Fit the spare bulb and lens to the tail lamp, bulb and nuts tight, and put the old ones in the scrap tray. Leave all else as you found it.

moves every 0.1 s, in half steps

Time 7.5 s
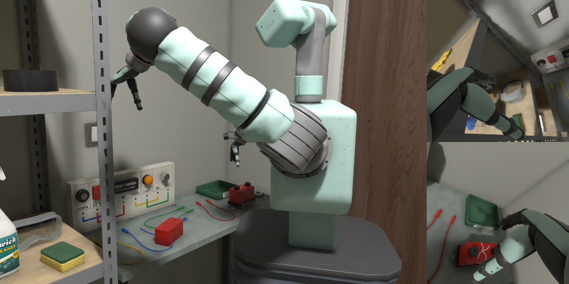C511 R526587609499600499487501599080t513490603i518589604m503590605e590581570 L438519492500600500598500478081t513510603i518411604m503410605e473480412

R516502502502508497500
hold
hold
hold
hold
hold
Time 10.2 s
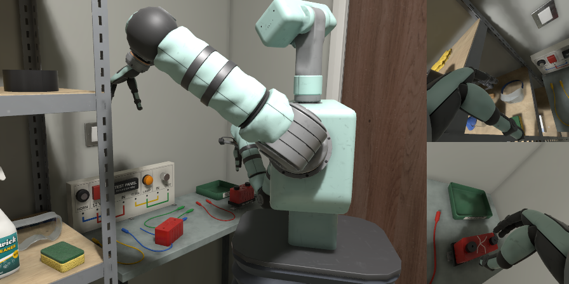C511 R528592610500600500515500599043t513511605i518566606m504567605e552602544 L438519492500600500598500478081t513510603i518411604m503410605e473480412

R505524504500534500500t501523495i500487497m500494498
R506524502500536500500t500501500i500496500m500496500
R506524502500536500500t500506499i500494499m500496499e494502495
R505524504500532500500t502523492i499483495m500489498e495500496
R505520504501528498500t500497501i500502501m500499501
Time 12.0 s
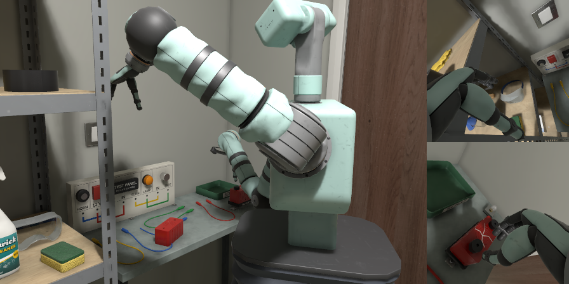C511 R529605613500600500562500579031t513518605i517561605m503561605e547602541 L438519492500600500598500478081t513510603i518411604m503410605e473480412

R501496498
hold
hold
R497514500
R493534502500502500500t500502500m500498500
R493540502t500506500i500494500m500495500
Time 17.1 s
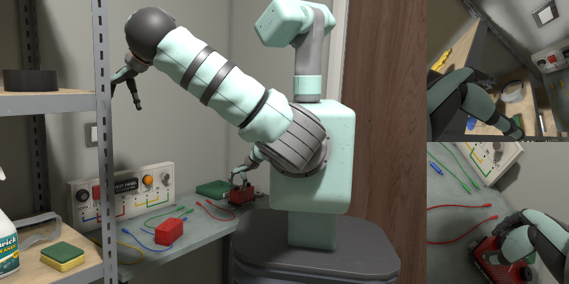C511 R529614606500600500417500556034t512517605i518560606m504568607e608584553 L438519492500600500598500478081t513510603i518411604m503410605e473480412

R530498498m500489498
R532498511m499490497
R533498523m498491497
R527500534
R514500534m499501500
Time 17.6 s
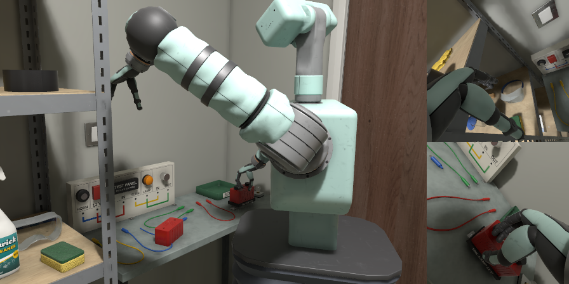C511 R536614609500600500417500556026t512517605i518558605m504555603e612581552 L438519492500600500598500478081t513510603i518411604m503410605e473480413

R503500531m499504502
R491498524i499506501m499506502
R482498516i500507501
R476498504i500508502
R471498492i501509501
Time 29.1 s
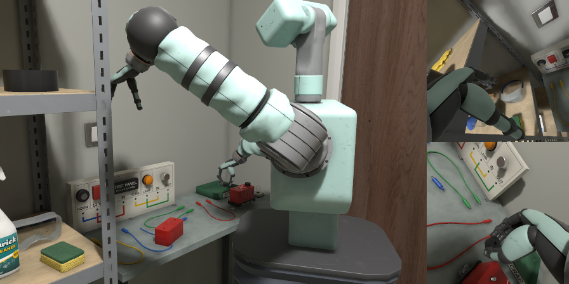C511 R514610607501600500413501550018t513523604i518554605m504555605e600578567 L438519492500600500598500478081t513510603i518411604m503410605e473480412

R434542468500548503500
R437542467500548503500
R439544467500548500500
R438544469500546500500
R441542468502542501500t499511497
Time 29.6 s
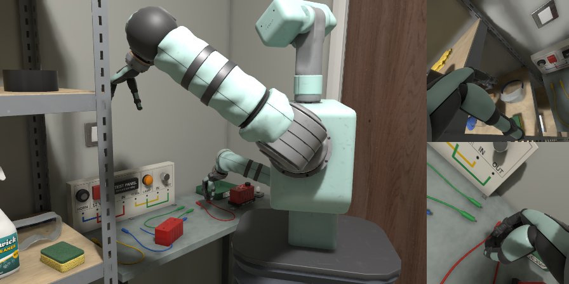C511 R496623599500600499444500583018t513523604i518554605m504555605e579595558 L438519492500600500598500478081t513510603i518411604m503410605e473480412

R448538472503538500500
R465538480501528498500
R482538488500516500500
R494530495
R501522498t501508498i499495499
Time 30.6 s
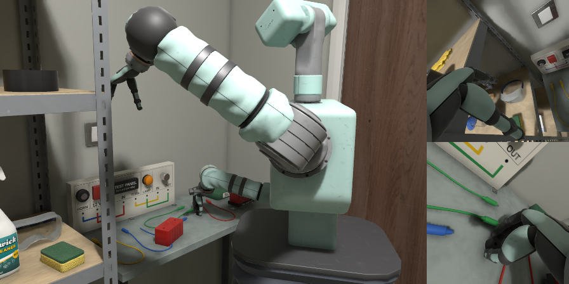C511 R487636594500600500463500593022t511521604i518555605m504557605e567600550 L438519492500600500598500478081t513510603i518411604m503410605e473480412

Rt500496500i500504500m500504500
Rm500504500
Rt501498500i500503500
Rt501499500
hold
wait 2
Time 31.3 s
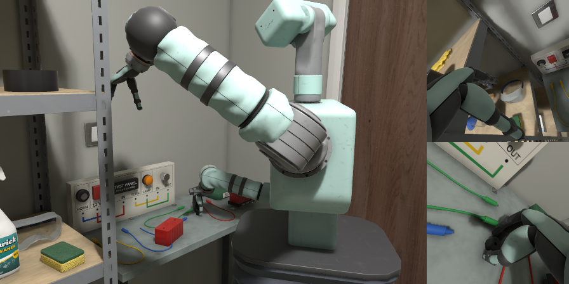C511 R487636594500600500463500593030t512518604i518560605m504561606e567600550 L438519492500600500598500478081t513510603i518411604m503410605e473480412

R504478498500502500500
R509460502500504500500
R522454510500512500500
R538454520500520500500e500502497
R552448528500528500500e499504494
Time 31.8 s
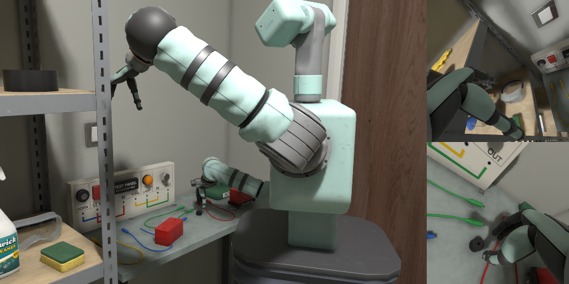C511 R492627597500600500471500596030t512518604i518560605m504561606e567601549 L438519492500600500598500478081t513510603i518411604m503410605e473480412

R562442534501534498500e493506489
R568440536501538498500
R570440538500540500500
R571444539501540498500
R573450540501540498500
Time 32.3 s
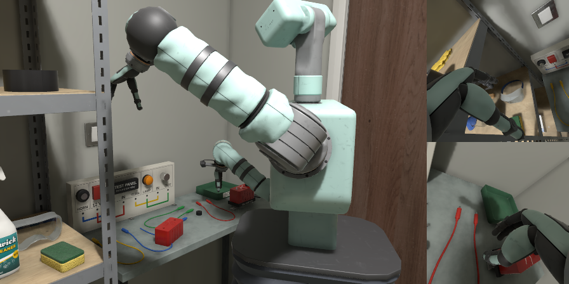C511 R509612608499600500506500600030t512518604i518560605m504561606e563602546 L438519492500600500598500478081t513510603i518411604m503410605e473480412

R576464543501542498500
R578478544501544498500e488496511
R580488544501544498500e495494516
R580494544501544498500e496492517
R574496541501542498500e495490519
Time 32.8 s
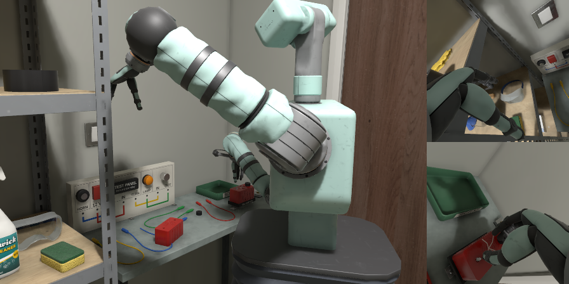C511 R530607621499600500544501590030t512518604i518560605m504561606e559601548 L438519492500600500598500478081t513510603i518411604m503410605e473480412

R565498537501538498500e497490520
R548510526501528498500
R530522517501516498500t501503500i499497500m500497500
R515530507500508500500t501505500i499495500m500494500
R506528499i500495500
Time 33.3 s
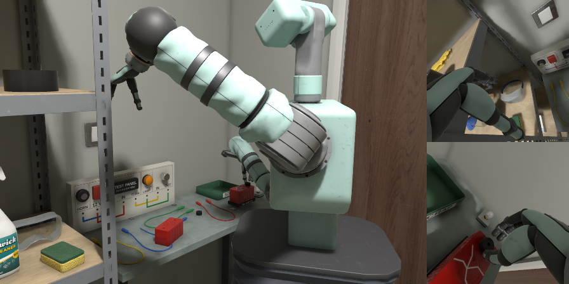C511 R541612628500600500563500578026t513520604i518558605m504559606e561600551 L438519492500600500598500478081t513510603i518411604m503410605e473480412

R502516497t500505500i500495500m500494500
Rt500499500i500495500m500495500
Rt502521493i499486496m500493497
Rt505541478i499473487m500487493
R500498497t509551461i499465477m501483489
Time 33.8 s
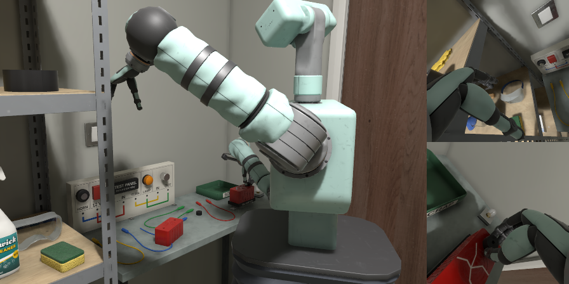C511 R541615628500600500563500578016t512524604i517554605m503551604e562600550 L438519492500600500598500478081t513510603i518411604m503410605e473480412

Rt510549462m501485491
R501496498500494500500t510549461i499463476m502485492
R502496501502462501500t510548464i498463477m503487494e560496505
R498496506502430501500t507545468i498466480m500488494
R495496506500414500500t503542474i498469484m499491496
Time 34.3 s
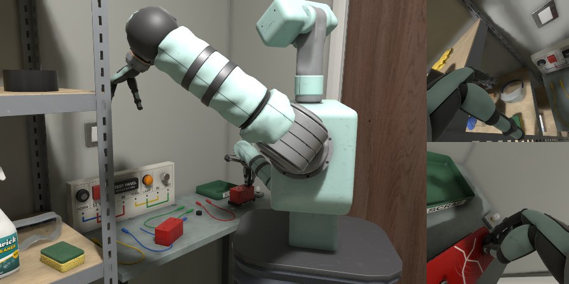C511 R542615627500600500541500591013t518525604i518555605m503547603e574599551 L439519491500600500598500478081t513510603i518411604m503410605e473480413

R496496505500410500500t499537480i499473487m501496498e626460516
R495496503499410502500t494531486i500477491m501501501
R492496501499410502500t490524490i501482493m500505502
R492496501500410503500t485515495i503486496m500508503
R490498500502410501500t486508498i504490498m500509504
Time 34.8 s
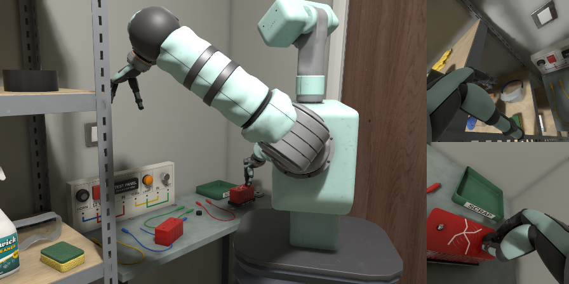C511 R542615628500600500461500592014t518526604i515556606m503549604e602587556 L439519492500600500598500478081t513510603i518411604m503410605e473480413

R491498498500410500500t491509497i502489497m501503502e544448528
R497496498500416500500t499516495i500485495m501496499e525458530
R500496500502448501500t504521493i499484494m501492497
R501496498500482503500t507529488i499480492m500490495
Rt509535483i498477489m500489495
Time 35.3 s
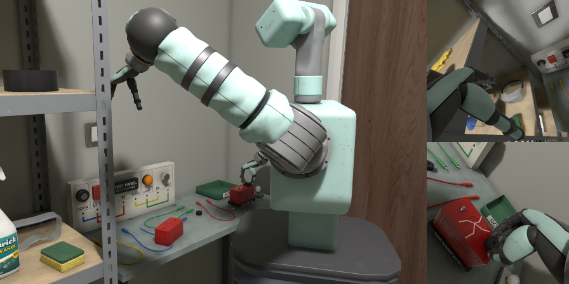C511 R541615628500600500417499556015t507525604i518553605m504552605e608578561 L438519492500600500598500478081t513510603i518411604m503410605e473481412

R500496497500500500500t509532485i498478490m500491495
R500496497t507522492i497485494m500494497
Rt503507499i497495499m500498500
Rt502498501i497502501m500501501
Rt502497500i499502500m501502500
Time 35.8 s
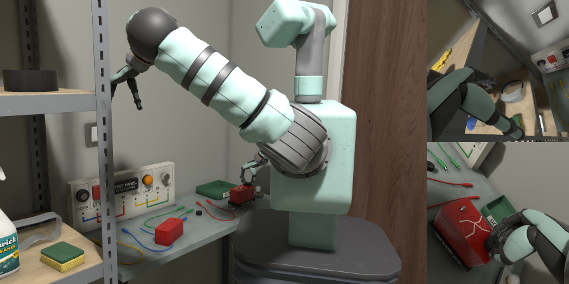C511 R541615628499600500417499556016t505525604i520554606m503553606e608578561 L438519492500600500598500478081t513510603i518411604m503410605e473481412

Rt502498500i499502499m501502499
Rt502498500i500502499m500502499
Rt503495500i500506500m500507500
Rt505493500i499507500m500507500
Rt506494500i498504500
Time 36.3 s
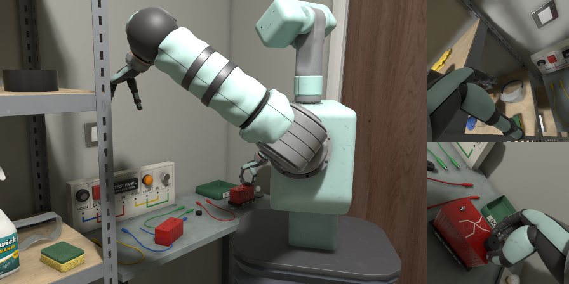C511 R541615628500600500417500556027t508519604i520560605m504559605e608578561 L438519492500600500598500478081t513510603i518411604m503410605e473481412

Rt504498501
R503496500
R514496511
R523494519t501501500
R523494506
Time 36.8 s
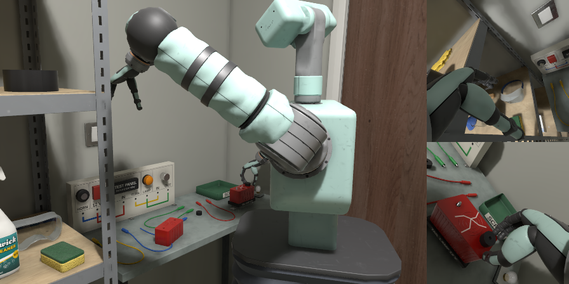C511 R543614630500600500417500556031t512517604i518561605m504561605e608577562 L438519492500600500598500478081t513510603i518411604m503410605e473481412

R517496488
R499496476
R482496471
R479496465
R486496463i501495500
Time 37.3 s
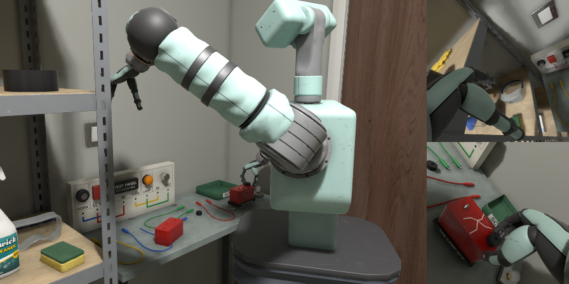C511 R542614626500600500417500556033t513518604i518564605m503564605e610578559 L438519492500600500598500478081t513510603i518411604m503410605e473481412

R497496465i500496500m500497500
R508496468i500499500m500494499
R516498477m500492499
R526498487m500490498
R532498502m500489498
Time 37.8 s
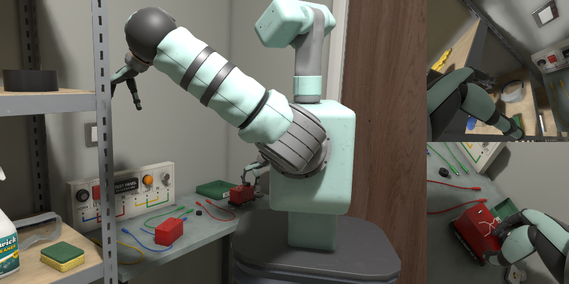C511 R543614619499600500417499556033t513518604i518561605m505566606e614578555 L438519492500600500598500478081t513510603i518411604m503410605e473480412

R534498515m499489497
R534498527
R527502534
R512502533m499501501
R502500530i499504501m499504502e483502518
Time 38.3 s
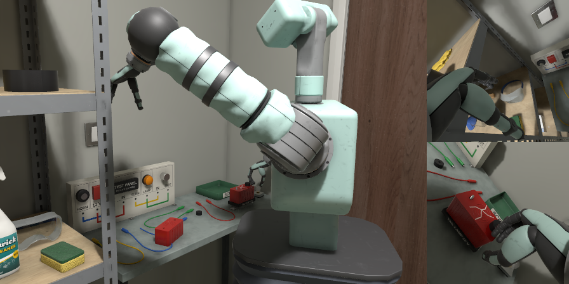C511 R550614625499600500417499556025t513518604i518556604m504555603e615576557 L439519492500600500598500478081t513510603i518411604m503410605e473481413

R490498522m500505501e481504518
R479496514i500507501m500505501e481502518
R473496502
R472496490i501507501
R471496479
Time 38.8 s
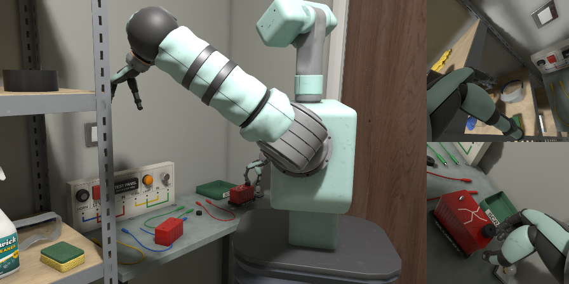C511 R546614629500600500417500556032t513518604i516563605m503561605e611576560 L438519492500600500598500478081t513510603i518411604m503410605e473480412

R474496469
R483496463i502498500
R493496464i501497500
R505496468i500496500m501495499
R514496476m501492498
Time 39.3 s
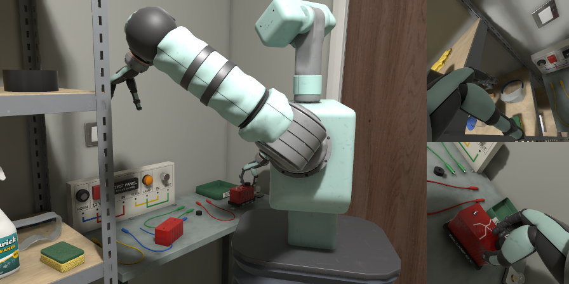C511 R541614621500600500417499556035t513517604i518563606m503568606e612577557 L438519492500600500598500478081t513510603i518411604m503410605e473480412

R522498485m500491498
R529498495m500490498
R534496509m499489498
R535498523m498490498
R531500535m496493498e495498509
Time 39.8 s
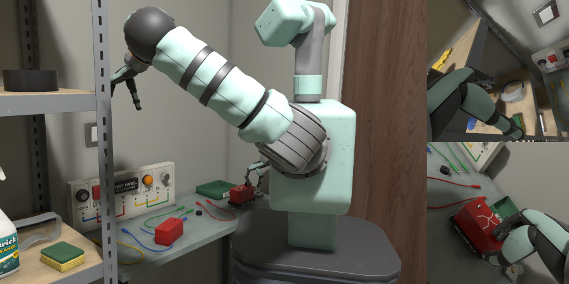C511 R547613621500600501417499555028t513517604i518561606m505556604e616576555 L438519491500600500598500478081t513510603i518411604m503410605e473480412

R518502535e489502514
R507500533m499503501
R494498526i499505500m500505501
R482496516i500506500m500506501
R476496504i500506500m500504501
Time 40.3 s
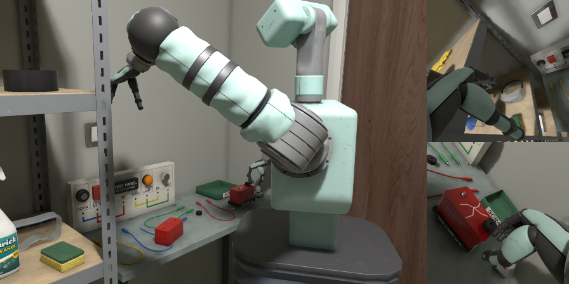C511 R549614629499600500417500556029t513518604i517559605m503559604e612576559 L438519492500600500598500478081t513510603i518411604m503410605e473480412

R472496493i500505500
R471496482i501505500
R472494470i501502500
R479494465i501498500
R490496464i501497500
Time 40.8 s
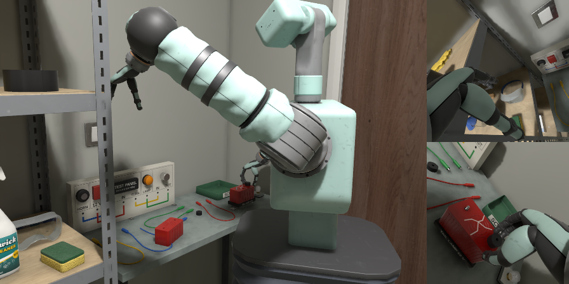C511 R542614625500600500417500556034t513518604i517565605m502565606e611577559 L438519492500600500598500478081t513510603i518411604m503410605e473480412

R499496466i501497500m501496499
R511496473i500497500m502493498
R521498481m501491498
R529498492m500490498
R533498503m499490498
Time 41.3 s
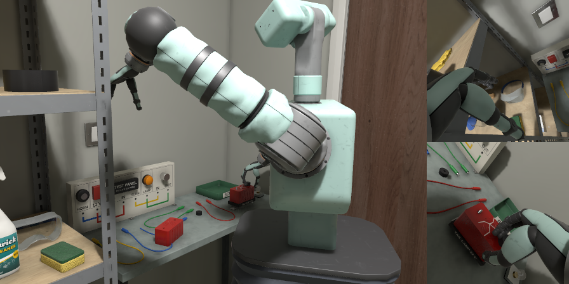C511 R544614619499600500417499556033t513517604i517561605m506565606e615576555 L438519492500600500598500478081t513510603i518411604m503410605e473480412

R535498517m499490498e504498498
R533498532e498498506
R523502536m498499500
R511500534m498502501
R498500529m499505501
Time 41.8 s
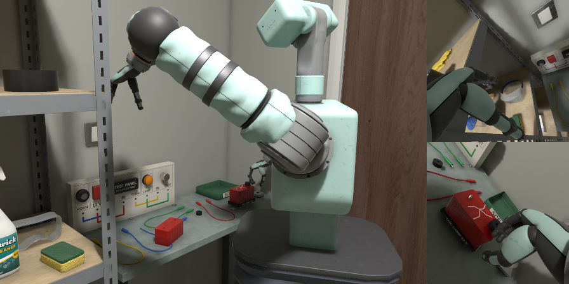C511 R550614626499600500417499556026t513517604i518557604m504556604e615575557 L439519492500600500598500478081t513510603i518411604m503410605e473480413

R487498520i500506501m500505501
R477494507m500504501
R474494497i501505501
R473496486
R472496475
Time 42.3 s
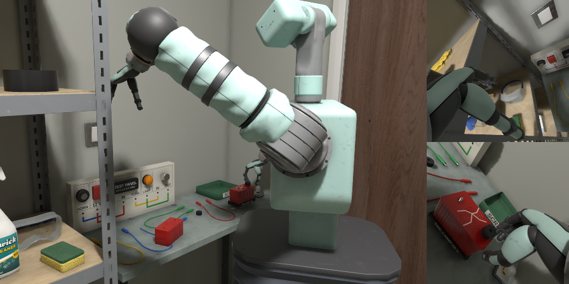C511 R545614629500600500417500556032t513518604i517565606m503561605e611575561 L438519492500600500598500478081t513510603i518411604m503410605e473480412

R476496466i502499500
R483494463i501497500
R482496475i500497500
R482496493m501495499
R499496517i499498499e484504513
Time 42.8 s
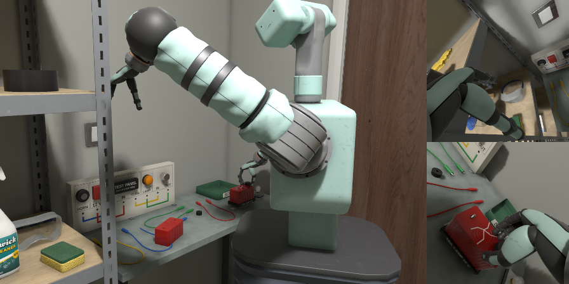C511 R539614623500600500417500556032t513517604i518562606m503561605e611577560 L438519492500600500598500478081t513510603i518411604m503410605e473480412

R517498534
R524498537i500499500
R528496530m500501500
R527496508
R518494487
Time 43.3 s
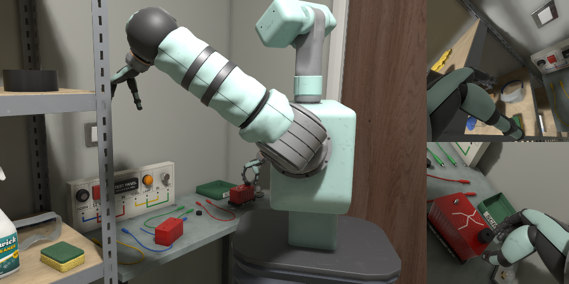C511 R544614631499600500417500556031t513517604i518561606m504561605e610575562 L438519492500600500598500478081t513510603i518411604m503410605e473480412

R501494473
R487498469
R487498477
Ri500493499
R501496493i500493499m500498500
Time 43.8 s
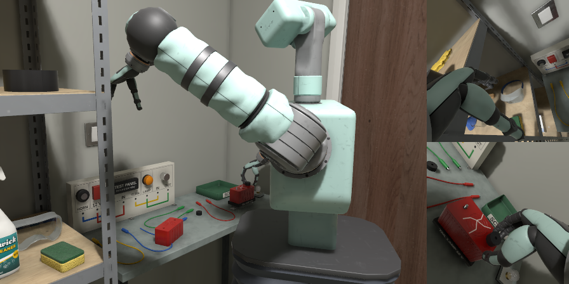C511 R543614626500600500417499556034t513517604i518565606m503563606e611576560 L438519492500600500598500478081t513510603i518411604m503410605e473480412

Ri500492498
Rm500497499
Ri500492498m501496499
Ri500491499
R500496490m501496499
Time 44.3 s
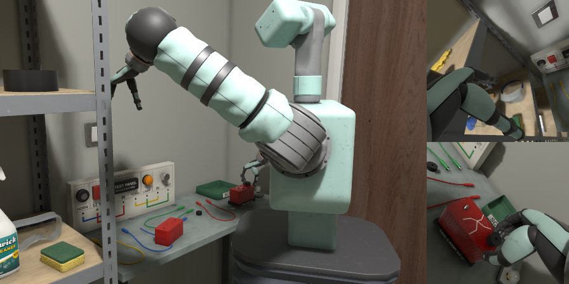C511 R543614626500600500417499556033t513517604i518564605m503563605e611576560 L438519492500600500598500478081t513510603i518411604m503410605e473480412

R493496477i499491499m500495499
R485496470i499491498
R482496481i499494499
R482496493i500503500m501492498
Ri500506501
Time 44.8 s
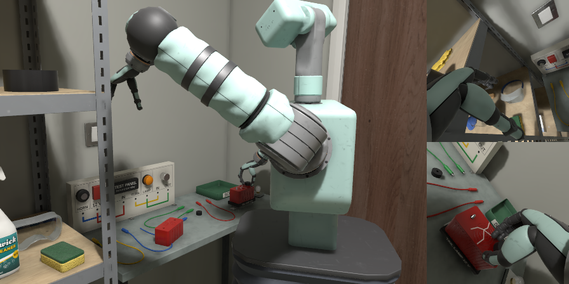C511 R539613623500600500417499556027t513517604i517555604m503559605e611577560 L438519492500600500598500478081t513510603i518411604m503410605e473480412

R497498500i500506501m500501500
Rm500503501
hold
R505496504
R514498521m500501500
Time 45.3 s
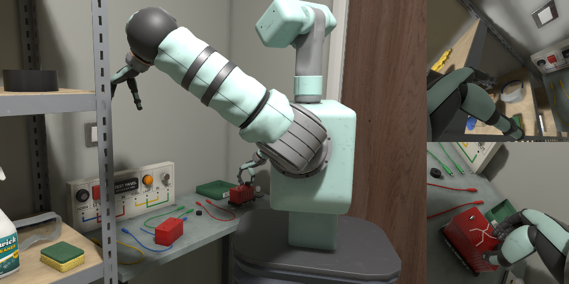C511 R539614624500600500417500556030t513518604i518561605m504560605e610577560 L438519492500600500598500478081t513510603i518411604m503410605e473480412

R518498529500516500500e489506504
R510498516500558500500e483526486
R503498502500594500500e470544476
R500496497501608498500
R498494499501610498500e420564485
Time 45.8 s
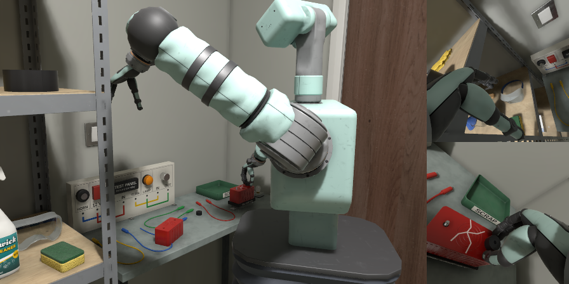C511 R541614628500600499463501593030t513518604i517561605m504561605e603584558 L438519492500600500598500478081t513510603i518411604m503410605e473480412

R500494500503610500500
R500496500503610500500
R500496500501610498500
R500496497501592498500
R499494494501552498500
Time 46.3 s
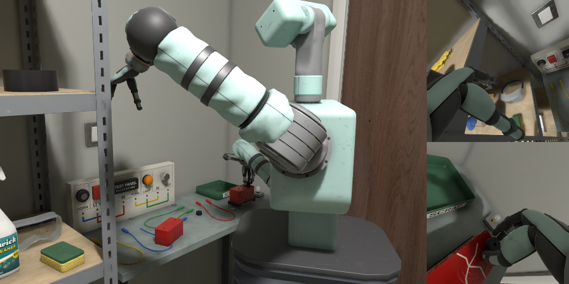C511 R540614629499600500556501583030t513518604i517561605m504561605e570599553 L438519492500600500598500478081t513510603i518411604m503410605e473480412

hold
R504496495
Rt500504500i500496500m500496500
Rt500510500i500491500m500490500
Rt500503500i500499500m499500500
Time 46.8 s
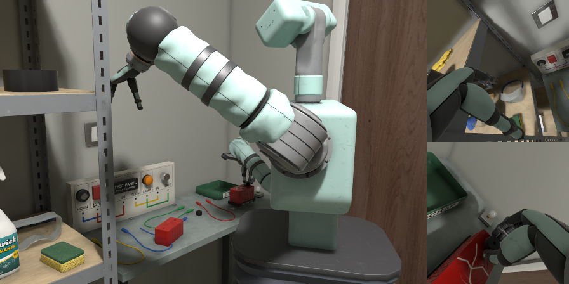C511 R541614628500600500562500579024t513521604i517557605m504557605e566599553 L438519492500600500598500478081t513510603i518411604m503410605e473480412

Rt500506499i500497500m500499500
Rt501510497i500496498m500500499
R501496498t501511497i500494498
R503496500500484500500t501511497i500493498m500496499
R503496500500442500500e594482511
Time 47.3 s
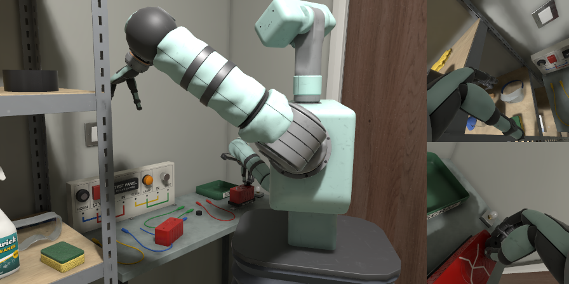C511 R540614628500600500558500581019t513524604i518555604m504556605e568599553 L438519492500600500598500478081t513510603i518411604m503410605e473480412

R503494500500406500500
R505496497500392500500i500496499
R505496497499388502500t499511497
R502496497499388502500t498511497
R502496497499388502500
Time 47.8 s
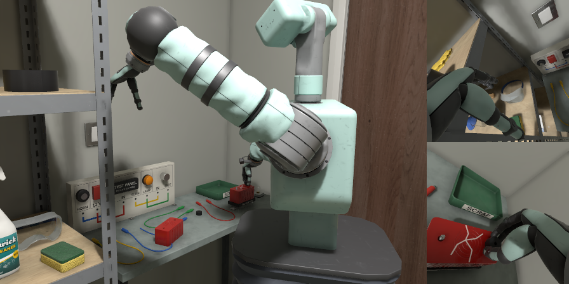C511 R540614628501600500466501594018t515524604i518554604m503555605e603584558 L438519492500600500598500478081t513510603i518411604m503410605e473480412

R504496498500390503500t497511497e557434525
R506496499500390503500
R504496501502392501500e499460540
R502494501502408501500
R502490501500448503500
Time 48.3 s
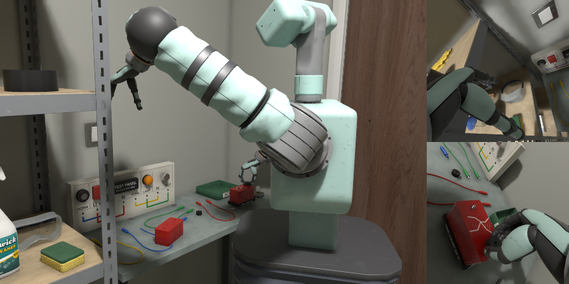C511 R541614627501600500403501525018t515524604i518555605m503556605e609571567 L438519492500600500598500478081t513510603i518411604m503410605e473480413

R500490503
R500490500t496510497i499494499
hold
hold
R500496500t498511497i499492498m500496499
R499498502t498508498i500494498m500497499
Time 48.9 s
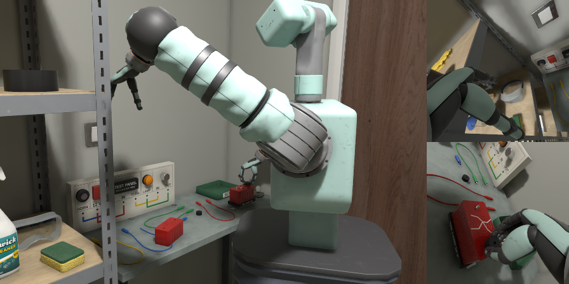C511 R541614627500600500402500518018t513524604i518555605m503555605e608570568 L438519492500600500598500478081t513510603i518411604m503410605e473480412

R499498502t499503500i500498500m500499500
R500498500t500500499i500501500m500501500
Rt500499500i500502500m500502500
Rt500499500i500503500m500503500
Rt500498500i500503500m500503500
